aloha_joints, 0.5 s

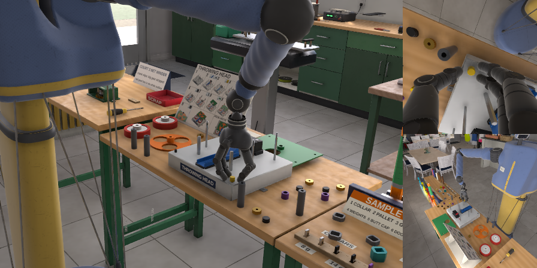R joints 80 73 -122 127 -56 -26 24, 420 -436 846, 0 0 -100, -39 92 0, 30, tips 0 -27 177, 15 26 178, -15 26 178. Torso joints 872. Base. Camera -515 -1518 1548, 55 75 -36, 81 -58 3
[1.399, 1.281, -2.129, 2.219, -0.986, -0.457, 0.415, 0.20, 0.000, -0.027, 0.177, 0.015, 0.026, 0.178, -0.015, 0.026, 0.178, 0.872, 0.000, 0.000, 0.000]

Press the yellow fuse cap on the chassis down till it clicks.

[1.413, 1.275, -2.111, 2.271, -1.037, -0.465, 0.482, 0.20, 0.000, -0.026, 0.177, 0.015, 0.026, 0.178, -0.015, 0.025, 0.178, 0.872, 0.000, 0.000, 0.000]
